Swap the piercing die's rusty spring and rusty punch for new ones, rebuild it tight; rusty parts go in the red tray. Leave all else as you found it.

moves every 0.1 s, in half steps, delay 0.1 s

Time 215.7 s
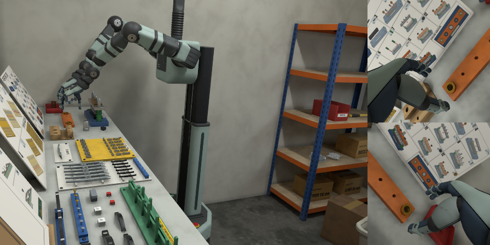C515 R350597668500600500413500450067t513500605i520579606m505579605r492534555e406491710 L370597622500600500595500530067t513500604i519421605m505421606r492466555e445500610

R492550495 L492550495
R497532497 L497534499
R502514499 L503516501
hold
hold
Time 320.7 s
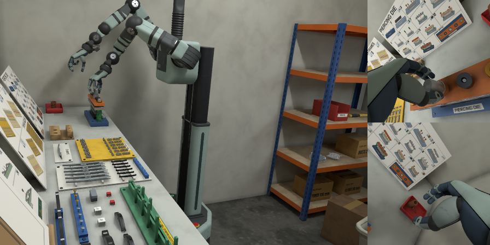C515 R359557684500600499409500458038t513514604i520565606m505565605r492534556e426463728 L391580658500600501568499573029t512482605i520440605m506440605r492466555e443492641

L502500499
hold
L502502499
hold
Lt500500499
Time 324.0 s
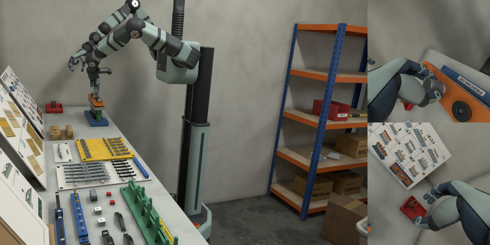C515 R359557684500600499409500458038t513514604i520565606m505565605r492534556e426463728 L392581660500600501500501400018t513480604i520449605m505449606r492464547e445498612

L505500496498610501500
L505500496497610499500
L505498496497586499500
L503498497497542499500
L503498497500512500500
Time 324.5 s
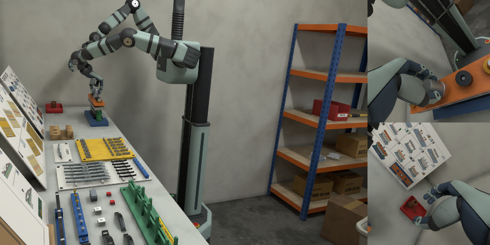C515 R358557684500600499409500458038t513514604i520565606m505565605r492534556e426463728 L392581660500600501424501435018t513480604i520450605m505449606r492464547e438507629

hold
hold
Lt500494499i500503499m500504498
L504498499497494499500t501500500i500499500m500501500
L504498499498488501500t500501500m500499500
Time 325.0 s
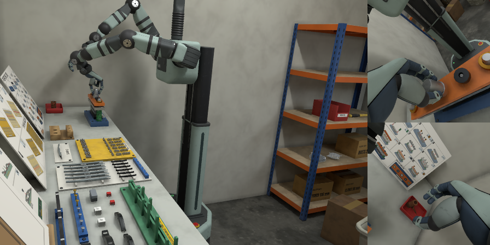C515 R359557684500600499409500458038t513514604i520565606m505565605r492534556e426463728 L392581659500600501420501439019t512480604i520450605m505449606r492464547e438509630

L502498499500476500500
L502500499500442500500t500501500i500499500m500499500
L502500499500410500500t500501500i500499500
L502496499500396500500t500505500i500495500m500496500
L500496500500394500500t500503500i499491499m500492499r500501504e539468418
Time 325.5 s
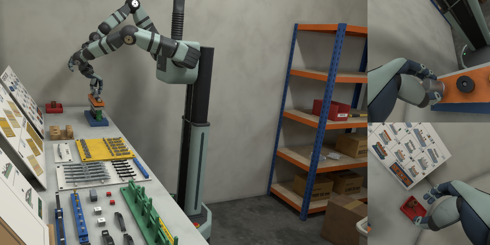C515 R358557684500600499409500458038t513514604i520565606m505565605r492534556e426463728 L392581660500600500452500412023t512482604i520447606m505446606r492464547e441502621

L498498501500392500500t501501500i500493499
L498498501500392500500t501498500i500497500m500496499r500501505
L498498501500394500500m500500499r500501505
L500498500500394500500t500497500m500501500
L500498500501394502500e507482502
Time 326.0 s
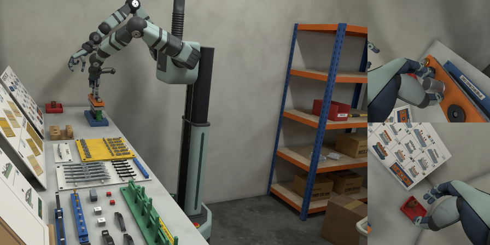C515 R359557684500600499409500458038t513514604i520565606m505565605r492534556e426463728 L391581659501600500557499418031t513483604i520440605m505439605r492466554e452493603

L497498499501392502500
L497498499500392500500
L498498501500394500500
L500500500498394501500
L500500500498392501500
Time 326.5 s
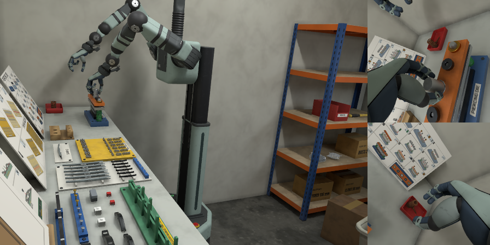C515 R359557684500600500409500458038t513514604i520565606m505565605r492534556e426463728 L391581659501600501600499493029t513481604i520440605m505440605r492466555e449488615

L502498499500390500500
L501498497499398498500e473540598
L504500499499436498500
L504502500500476500500
hold
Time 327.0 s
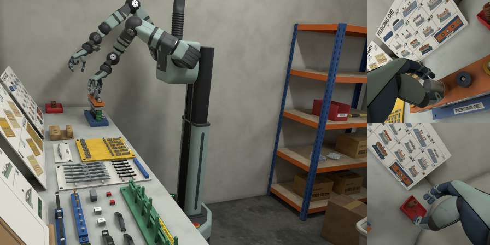C515 R358557685500600499409500458038t513514604i520565606m505565605r492534556e426463728 L390581659500600501569499573030t512482604i520440605m505440605r492466555e442494640

hold
hold
hold
Lt500501500i500504500m500503500
Li500505500m500505500
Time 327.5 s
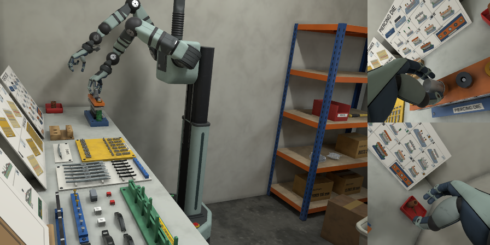C515 R359557684500600499409500458038t513514604i520565606m505565605r492534556e426463728 L391581659500600500568500573029t513482604i520440605m505440605r492466555e442494640

Li500506500
Li500506500m500505500
L504498499i500506500m500505500
Li500506500m500505500
Li500501500m500505500
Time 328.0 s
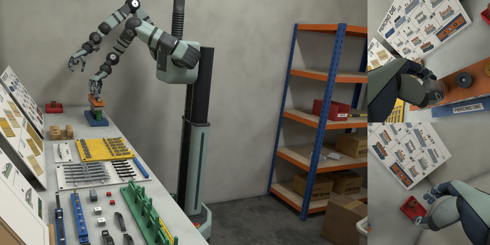C515 R359557684500600499409500458038t513514604i520565606m505565605r492534556e426463728 L391581659500600501568499573023t512483604i520448606m505447605r492466555e442494640

Lt500496500i499503499m500501499
Lt501490499i499505498m500503498r500500499
Lt501489498i499506498m500504497r500500497
L502498499500524500500
L502498499500568500500t501490498i499508498m500506498
L503498501501600502500t500490498r500500498
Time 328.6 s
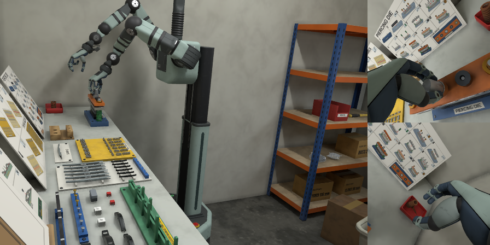C515 R358557685500600499409500458038t513514604i520565606m505565605r492534556e426463728 L390581659501600500578499563019t513480604i520450605m505448605r492466552e443493638

L504498500501610502500t500489498m500506498r500500498
L504498500501610502500t500488498m500506498r500500498
L504498500500610500500t500487497i498508497m500507497r500500498e531516392
L504498500500610500500t499486496r500500498
L504498500501610502500i498509497r500499498
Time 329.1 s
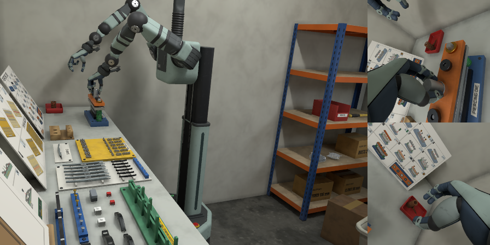C515 R358557684500600499409500458038t513514604i520565606m505565605r492534556e426463728 L391581660501600500594499467018t514480605i521450606m505449605r492466550e450489611

L506498500501612502500
L506498498501612502500
L506500498500612500500
L506498498500612500500r499499499
L506498498500610500500
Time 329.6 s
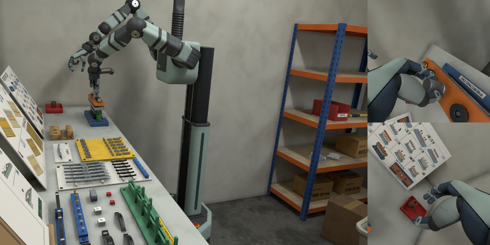C515 R359557684500600499409500458038t513514604i520565606m505565605r492534556e426463728 L392581660500600501510501400018t513480604i521450606m505449605r492465548e448497608

L506500498498610501500
L505500496498610501500
L505500496497610499500
L505498496497586499500
L506498498497542499500
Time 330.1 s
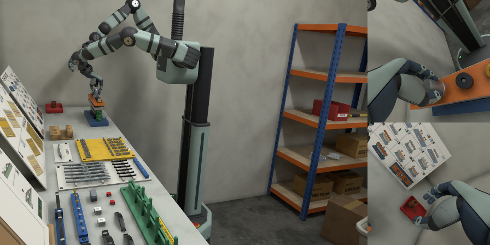C515 R359557684500600499409500458038t513514604i520565606m505565605r492534556e426463728 L392581660500600501428501431018t513480604i521451606m505449605r491464547e439505625

hold
L504498499500502500500
hold
hold
L504498499498498501500t500493499i499504499m500504499
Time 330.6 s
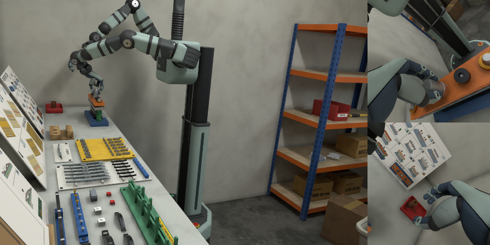C515 R359557684500600499409500458038t513514604i520565606m505565605r492534556e426463728 L392581659501600501421501439018t513480604i521451606m505449605r491464547e438509630

L504498499500496500500t500499500i500501500m500500501
L504498499500488500500t500501500i500499500m500499500
L504500499500476500500
L502500499500444500500t500501499i500499499m500499499
L500498500500412500500t500501500i500499500
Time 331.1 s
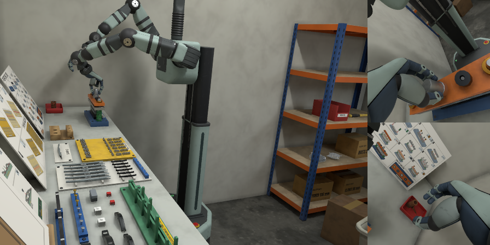C515 R358557684500600499409500458038t513514604i520565606m505565605r492534556e426463728 L392581660501600500431501428022t512482604i521449606m506447606r491464547e438507628

L500496500500396500500t500504500i500495500m500495500
L500496500501392502500t500503500i500491499m500492499r500501504e538468415
L500498500501394502500t500501500i499490499m500494500r501502505
L500498500500394500500t500498500i499494499r501502506
L498498501500394500500t500497500i499499500r500501505
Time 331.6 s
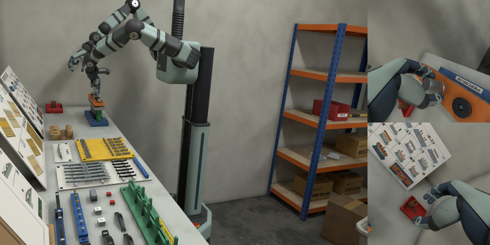C515 R359557684500600499409500458038t513514604i520565606m505565605r492534556e426463728 L392581660501600500530500405033t512484604i520439605m506439605r492466552e449496605

L498498501500392500500r500500503
L497498499500392500500m500501500e507484502
L497498499500394500500
L497498499498394501500r500500501
L500500500498392501500
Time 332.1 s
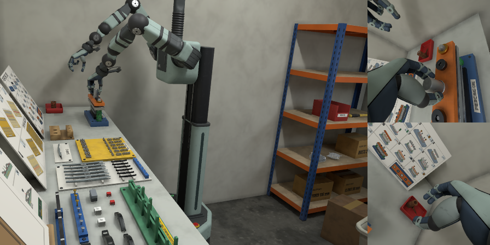C515 R359557684500600500409500458038t513514604i520565606m505565605r492534556e426463728 L391581659502600500596499474030t512482604i520440605m506440605r492466555e450490609

L500500500498392501500
L500498500500392500500
L502498499500392500500e469528608
L503500497498398501500
L504500499498436501500
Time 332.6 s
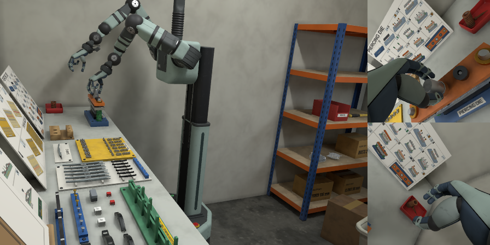C515 R359557684500600499409500458038t513514604i520565606m505565605r492534556e426463728 L391581659501600501581499559030t512482604i520440605m506440605r492466556e444491631

L504500500500476500500t501499500
hold
L503500497
Lt500499500i500501500m500502500
Lt499500500i500504500m500505500
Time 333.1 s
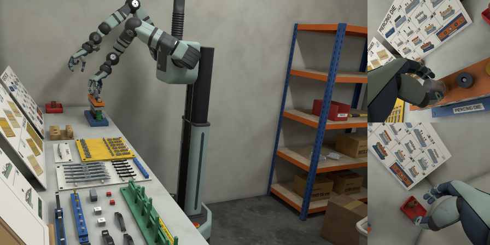C515 R359557684500600499409500458038t513514604i520565606m505565605r492534556e426463728 L391581658500600500568500573030t513482604i520440605m506441605r492466556e442494640

Li500504500
Li500504500m500505500
Li500505500m500505500
Lm500505500
Li500505500m500505500
